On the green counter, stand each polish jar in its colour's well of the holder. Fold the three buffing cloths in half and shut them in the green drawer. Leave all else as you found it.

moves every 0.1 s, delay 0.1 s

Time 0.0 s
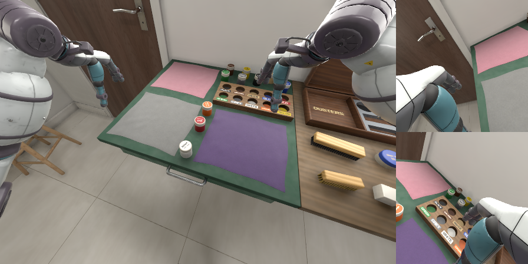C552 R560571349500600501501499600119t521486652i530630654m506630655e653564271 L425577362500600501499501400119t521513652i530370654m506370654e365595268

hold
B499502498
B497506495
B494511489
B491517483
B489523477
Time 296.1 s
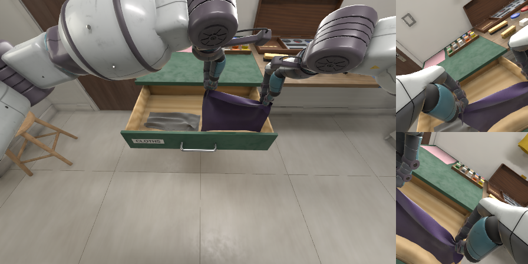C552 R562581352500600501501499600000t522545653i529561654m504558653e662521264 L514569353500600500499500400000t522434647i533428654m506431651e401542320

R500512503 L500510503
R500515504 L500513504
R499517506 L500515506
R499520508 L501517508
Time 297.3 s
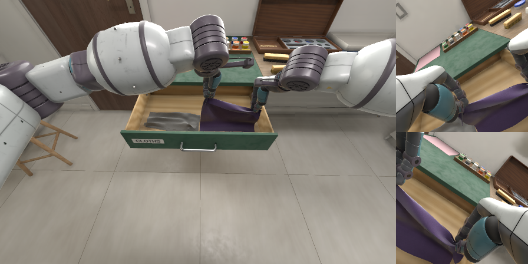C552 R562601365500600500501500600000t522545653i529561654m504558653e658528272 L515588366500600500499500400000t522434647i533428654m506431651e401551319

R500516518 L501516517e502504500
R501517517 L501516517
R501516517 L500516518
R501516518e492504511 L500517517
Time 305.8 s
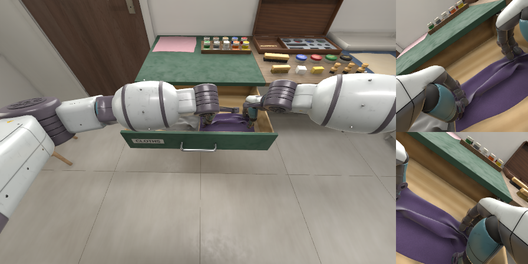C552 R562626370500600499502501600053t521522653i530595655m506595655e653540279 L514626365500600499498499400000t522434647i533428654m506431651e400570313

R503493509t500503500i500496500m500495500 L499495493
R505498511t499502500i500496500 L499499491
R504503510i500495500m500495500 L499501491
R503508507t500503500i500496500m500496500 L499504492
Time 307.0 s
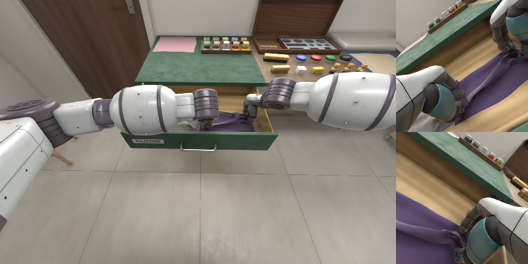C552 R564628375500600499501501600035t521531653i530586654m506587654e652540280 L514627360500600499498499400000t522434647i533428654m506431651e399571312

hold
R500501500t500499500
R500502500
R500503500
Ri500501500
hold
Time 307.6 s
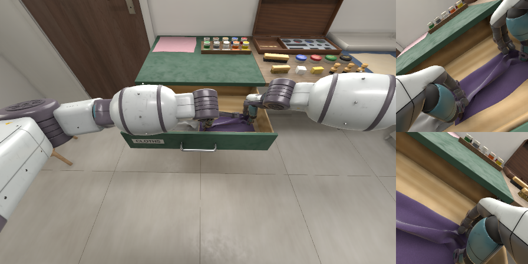C552 R564629375500600499501501600037t521529653i530586655m506587655e652541280 L514627360500600499498499400000t522434647i533428654m506431651e399571312

R500501500
R500502500
hold
hold
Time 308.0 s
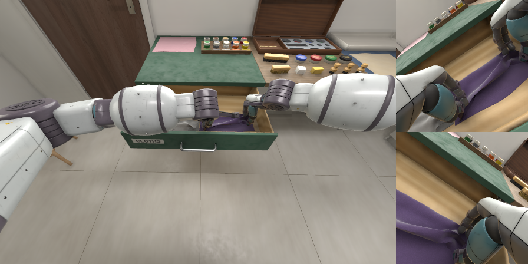C552 R564629375500600499501501600038t521529653i530587655m506587655e652541280 L514627360500600499498499400000t522434647i533428654m506431651e399571312

R500501500
R500502500
hold
R500502500
hold
hold
R500502500
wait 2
R500498500
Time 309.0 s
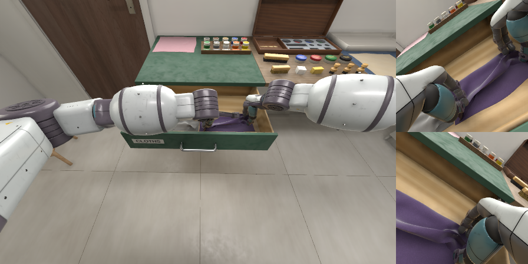C552 R564629375500600499501501600037t521529653i530587655m506587654e652541280 L514627360500600499498499400000t522434647i533428654m506431651e399571313

R500495500t500501500i500499500m500499500
R498494502501500500500t500505500i500495500m500495500
R497496504
R496498504i500495500m500495500
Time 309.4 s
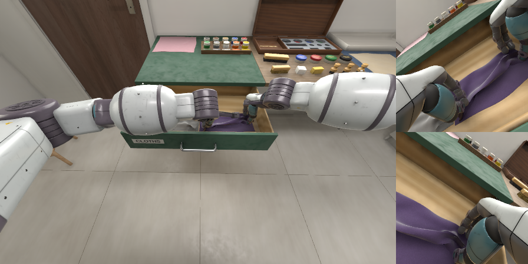C552 R564628375500600500501500600032t521532653i530584655m506584655e652541280 L514627360500600499498499400000t522434647i533428654m506431651e399571312

R497501504t500503500m500499500
R498503502t501513497i500491498m500496499
R499506501t500501500i500499500m500499500
R500504500t500506499i500495499m500497499
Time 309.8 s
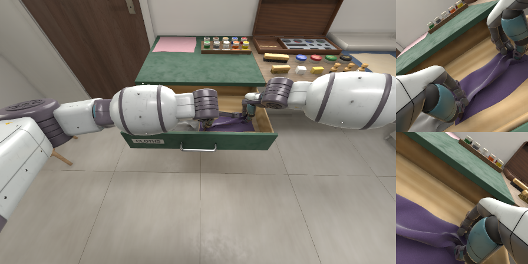C552 R563628376500600500501500600019t522540652i530577654m506580654e651541282 L514627360500600499498499400000t522434647i533428654m506431651e399571312

Rt499494502i500504501m500501501
Rt500496501
R500500500
Rm500501500
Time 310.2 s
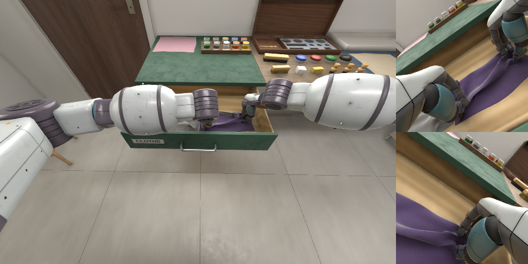C552 R563629377500600500501500600023t521536653i530580654m506580655e651542282 L514627360500600499498499400000t522434647i533428654m506431651e399571312

hold
R500501500
R500502500
R500503500
R500503500i500501500
hold
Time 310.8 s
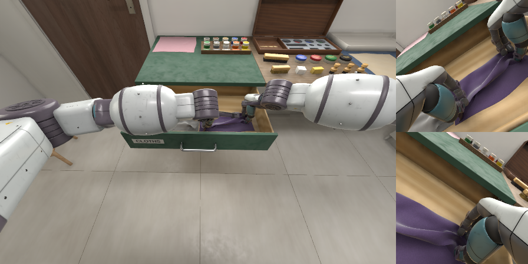C552 R563630377500600500501500600024t521535653i530580654m506580654e651542282 L514627360500600499498499400000t522434647i533428654m506431651e399571313

hold
Rm500501500
hold
hold
Ri500502501
hold
Rt500499500m500501501
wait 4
R500503500500501501500
R500503499501501501500t500497500i500504500m499504500
R500503498501500500500i500505500
R500503497t500496501i500506500m499506501
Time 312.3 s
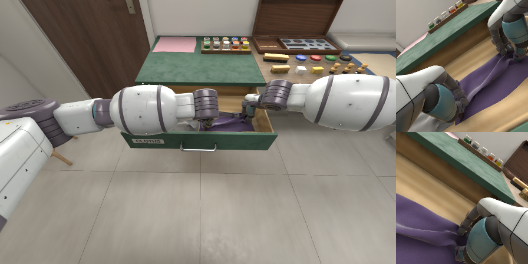C552 R563630377499600501502499600026t521535653i530581655m506581654e651542281 L514627360500600499498499400000t522434647i533428654m506431651e399571313

R500502496t500494501i500506500m500506501
R500503496t500492501i500507500m500506501
R501503496t500491500i500506500m501506500
R501503496t500492500
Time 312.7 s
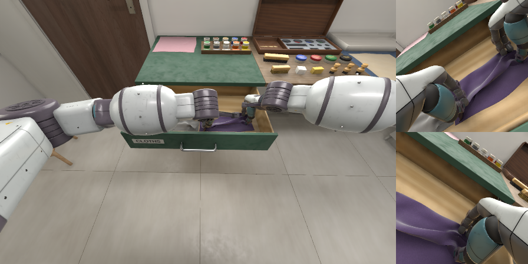C552 R563630375500600502502498600034t521532653i530587654m505587655e652542281 L514627360500600499498499400000t522434647i533428654m506431651e399571313

R500503496t500491500i500505500m501506500
R500503496t500491500i500505500m500506500
R500503496t501490500i501505500m500506500
R501503496t501490500i501506500m500506500
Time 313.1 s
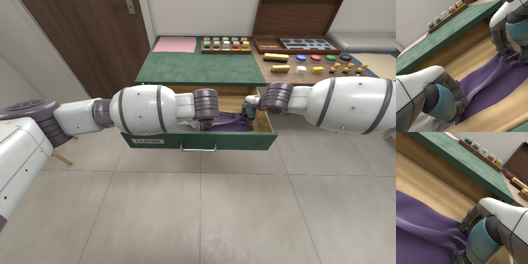C552 R563630374500600502502498600047t521525653i530592654m506592654e652542280 L514627360500600499498499400000t522434647i533428654m506431651e399571312

R500503496m500505501
R500503496t501492501i500505501m500506501
R500503496
R500503495t500493500i500504500m500505500
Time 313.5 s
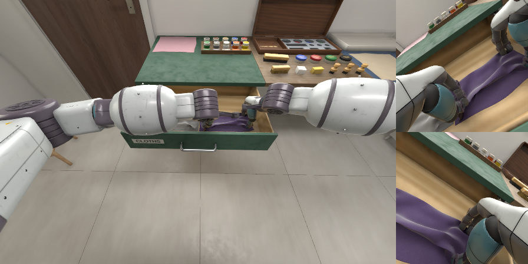C552 R563630373500600502502498600059t522518653i530598654m506597654e653542279 L514627360500600499498499400000t522434647i533428654m506431651e399571313

R500503495t500494500
R500503496t500493500i500504499m499505500
R500503496i499500500
R500503496t500494500i499500500m499505500
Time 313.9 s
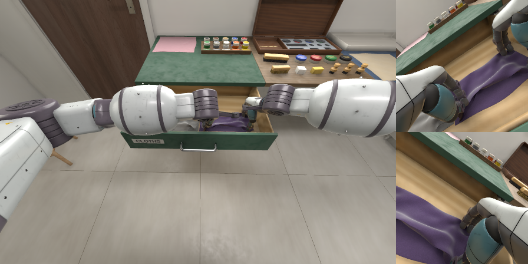C552 R563630371500600502502498600069t522513653i530602654m506602654e653543279 L514627360500600499498499400000t522434647i533428654m506431651e399571312

R500503496m500503500
R501503496t500504500i500498500m500499500
Rt501516500i500492500m501494500
Rt501529497i500484498m501489499
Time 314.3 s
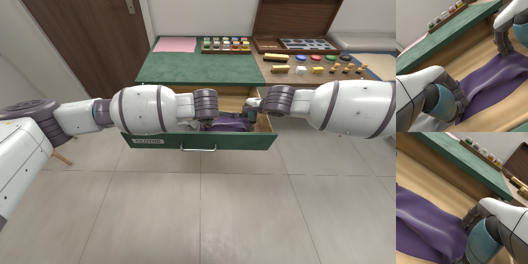C552 R563630370500600502502498600074t521509653i529602654m505606654e654543278 L514627360500600499498499400000t522434647i533428654m506431651e399571312

Rt502534494i500481497m501488498
Rt501524495i500485497m500489498
Rt500508499i500493500m500491500
Rt499495502i500500501
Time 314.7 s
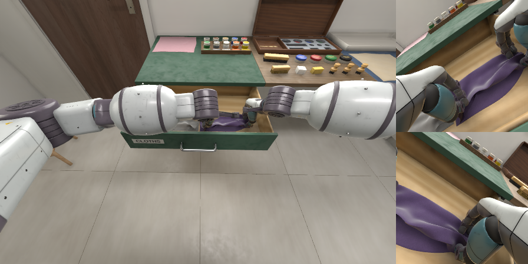C552 R563630370500600501502499600025t523542649i529582652m506593652e654543278 L514627360500600499498499400000t522434647i533428654m506431651e399571312

Rt499491503i500503502
Ri500502501m500497501
R500502500t499495502
Rt500496502i500501501
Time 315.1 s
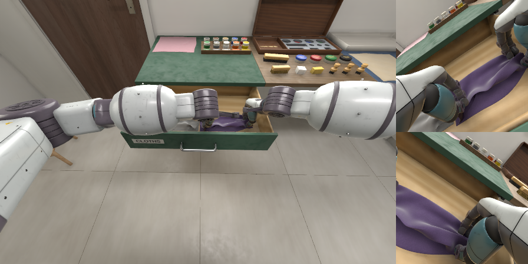C552 R563630370500600502502498600027t522537651i529582653m506588653e654543278 L514627360500600499498499400000t522434647i533428654m506431651e399571313

Rt500496502
hold
Rm500499501
hold
R500502499
Ri500499500m500499500
R500501499
R500500499
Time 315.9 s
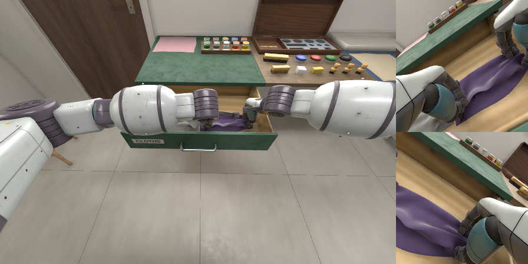C552 R563629370500600501502499600029t522535653i529583654m506585654e654543278 L514627360500600499498499400000t522434647i533428654m506431651e399571312

R500499500
R500498500m500499500
R500497500
R500496500
R500494500t500498500i500502500
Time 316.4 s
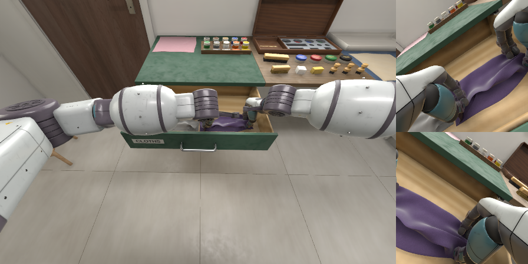C552 R563629369500600501502499600030t522533653i529582654m506584654e654542278 L514627360500600499498499400000t522434647i533428654m506431651e399571312

R500492500t500495500i500506500m500504500
R500489500t500492500i500509500m500507500
R500487500t500490500i500511500m500510500
R500487500t500489500i500511500m500511500
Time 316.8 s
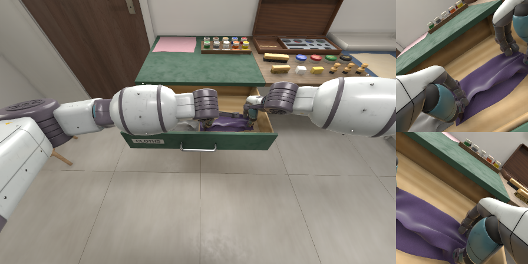C552 R563626369500600501502499600039t522529653i529588654m506588654e654541277 L514627360500600499498499400000t522434647i533428654m506431651e399571312

R500489500t500488500i500511500m500511500
hold
R500498501t500495500
R500500500
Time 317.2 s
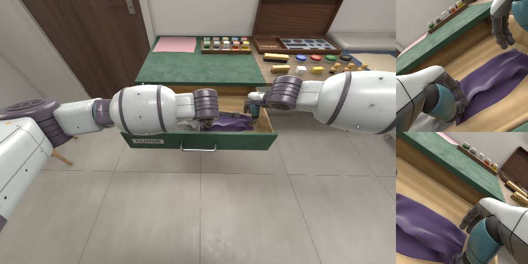C552 R563621370500600502502498600065t521516653i529601654m506600655e655540277 L514627360500600499498499400000t522434647i533428654m506431651e399571312

hold
hold
R500503501501500500500
R500507501502500500500
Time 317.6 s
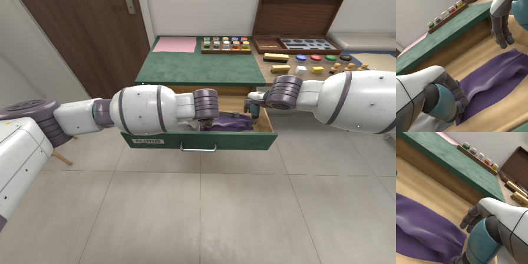C552 R563621370500600502502498600067t521514653i529602654m506602654e655540277 L514627360500600499498499400000t522434647i533428654m506431651e399571312

R500510502504500500500
R501511502506500500500
R501510501506500500500
R500509500504500500500
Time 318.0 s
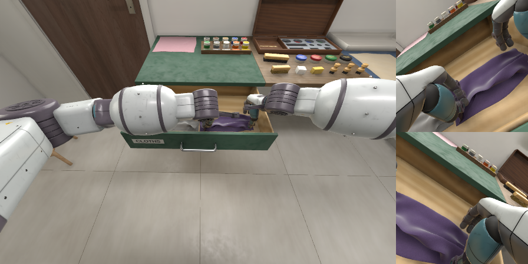C552 R563625371500600507502493600067t521514653i529602654m506602654e655542276 L514627360500600499498499400000t522434647i533428654m506431651e399571312

hold
hold
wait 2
R500501500
hold
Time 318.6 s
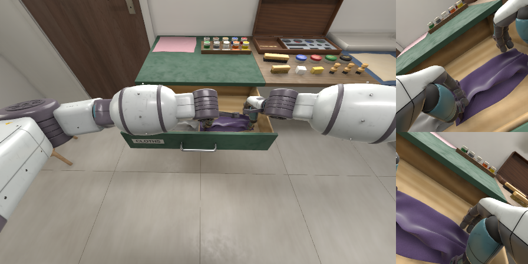C552 R563627371500600510502490599067t521514653i529602654m506602654e655544275 L514627360500600499498499400000t522434647i533428654m506431651e399571312

R500502500
hold
R500502500
hold
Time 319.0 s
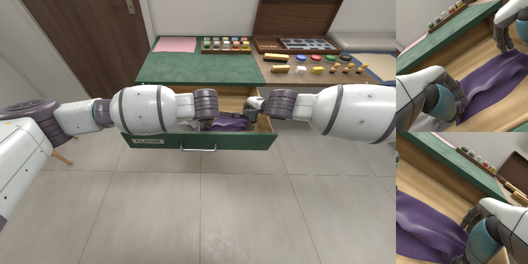C552 R563627371500600510502490599067t521514653i529602654m506602654e655544275 L514627360500600499498499400000t522434647i533428654m506431651e399571312

R500502500
hold
R500501500
R500501501
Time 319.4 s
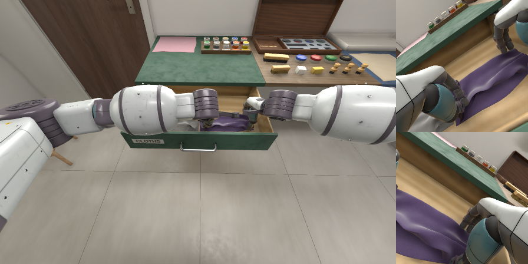C552 R563628371500600510502490599067t521514653i529602654m506602654e655544276 L514627360500600499498499400000t522434647i533428654m506431651e399571312

R500502501
hold
R501501500
R502501500
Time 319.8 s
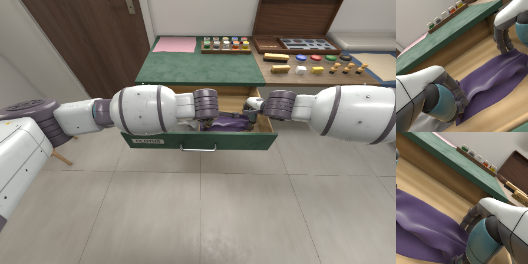C552 R563628371500600510502490600067t521514653i529602654m506602654e655545276 L514627360500600499498499400000t522434647i533428654m506431651e399571312

R503502500
R504502500
R504502500
R505501500t499500500
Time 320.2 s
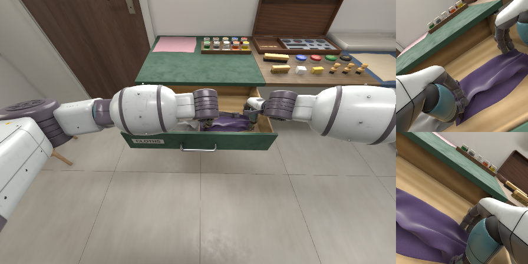C552 R564629371500600510502490600067t522514653i529602654m506602654e655545275 L514627360500600499498499400000t522434647i533428654m506431651e399571312

hold
hold
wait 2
Rt498500500 L499499500499500500500
L497498499498500500500
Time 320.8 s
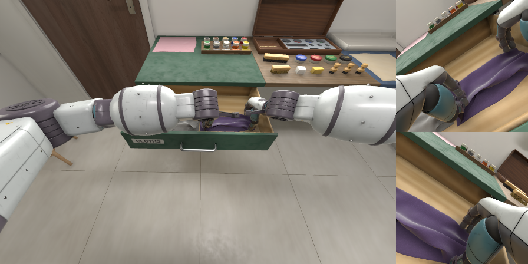C552 R565629371500600510502490600067t522514653i529602654m506602654e656545274 L514627360500600499498499400000t522434647i533428654m506431651e399571312

R501501500 L496497500496500500500
L495496500494500500500
L495495500493500500500
L494495500493500500500
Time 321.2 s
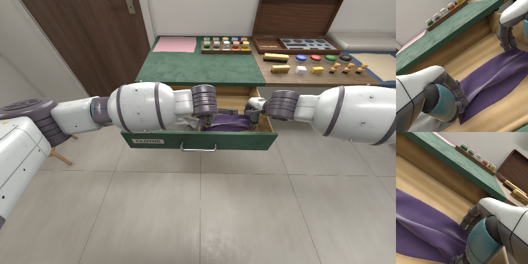C552 R565629371500600510502490600067t521514653i529602654m506602654e656545274 L513626359500600494498494400000t522434647i533428654m506431651e398570312

L495496500495500500500
L496497500496500500500
hold
hold
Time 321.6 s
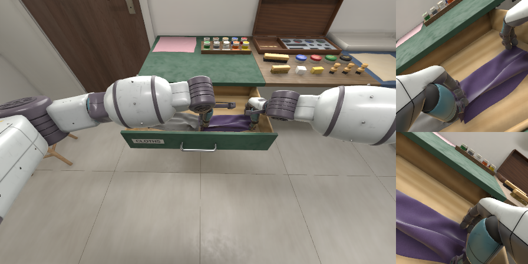C552 R565629371500600510502491600067t521514653i529602654m506602654e656545274 L511624359500599487498487401000t522434647i533428654m506431651e397569312

L500500500
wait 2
Rt500499500 L501502501498500501500
L501504502497500501500
L502506504496500500500
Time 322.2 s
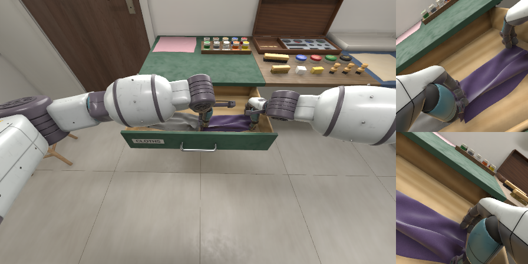C552 R565629371500600510502490600067t521514653i529602654m506602654e656545274 L511624359499599484499484401000t522434647i533428654m506431651e397569312

L501506503495500500500t504481490i496522491
L501504502t502493496i497514494m500499500
Lt500518504i498499499m500489503
Lt501530506i500487501m500487503
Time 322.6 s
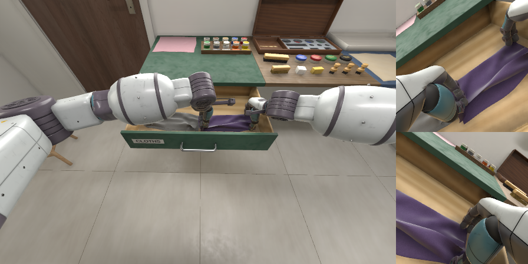C552 R565629371500600509502491600068t521514653i529602654m506602654e656545274 L511626360499598479499479402000t521434647i532427654m506431651e399569313

Lt502529506i500485501m500486503
Lt500526503i499487501m499489501
Lt499514501
hold
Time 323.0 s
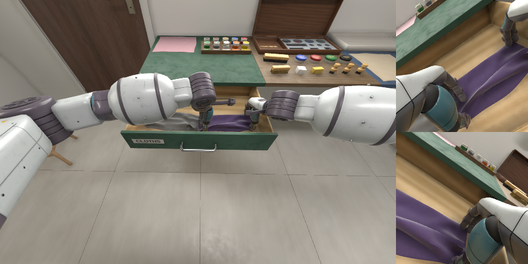C552 R565629371500600510502490600068t521514653i529602654m506602654e656545274 L511626360499598480499480402032t522467653i531413655m506415654e399569313

Lm500499500
hold
Rt500500499
hold
Rt501500500 L500499500
R500497500 L500496501
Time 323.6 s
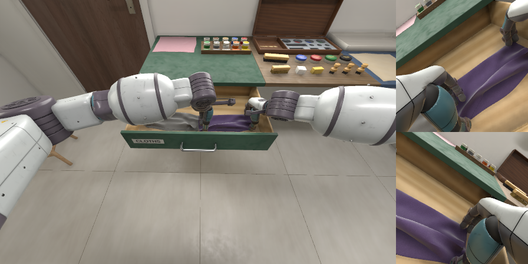C552 R565629371500600510502490600068t521514652i529602654m506602654e656545274 L511626360499598480499480402039t521472653i530413655m506413654e399569313

R500491500t500500501 L500492502501500500500e498493502
R499484500499500500500 L499487503502500500500e498490503
R499479500498500500500 L499482503503500500500
R497476500497499500500 L499479503504500500500
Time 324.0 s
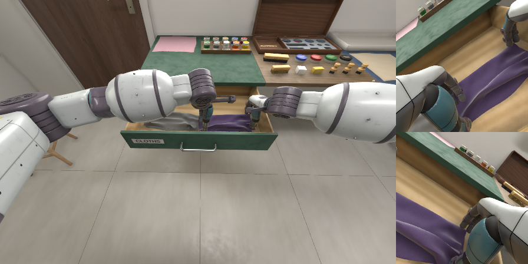C552 R565624371500600509502491600068t522514653i529602654m506602654e656543274 L511622361499598481499481402039t521472653i530413655m506413654e398567314

R496475500496500500500 L499478503504500500500
R495475499496500500500 L499478503504500500500
R494475499496500500500 L499478504504500500500
R494476499497500500500e497486505 L498479504504500500500e497488502
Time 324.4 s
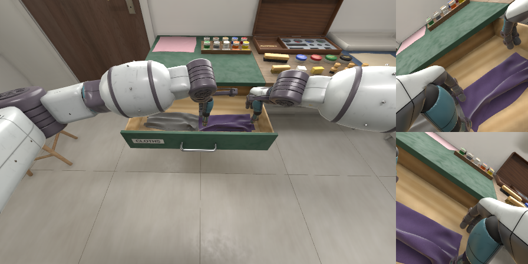C552 R563615370500600504502496600068t521514653i529602654m506602654e656539275 L510613362500599487499487401039t521472653i530413655m506413654e397564314

R494477500497500500500 L499480503503500500500e497487502
R495482499 L499484502502500500500
R496487499498499500500 L500489502
R498494500 L499495501501500500500
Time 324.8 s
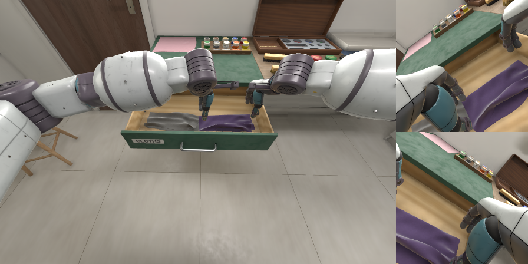C552 R561607370500600501502499600068t521514653i529602654m506602654e656534276 L510606363500600491499491400039t521472653i530413655m506413654e397559315

L500498501
hold
hold
hold
R496501499t500503500i500496500m500497500 L496498501t500501500i500498500m500498500
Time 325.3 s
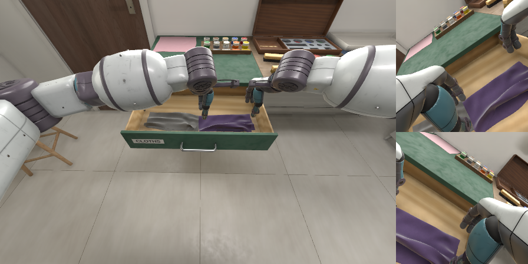C552 R561605370500600500501500600068t521514653i529602654m506602654e655533277 L510605364500600492499492400039t521472653i530413655m506413654e396559315

R492502498t500507500i500493500m500493500 L491496502
R486504496t500510500i500490500m500490500 L485492503
R481505495t500511500i500489500m500489500 L481490504501500500500t500501500
R477507494t500509500i500495500m500495500 L478487505
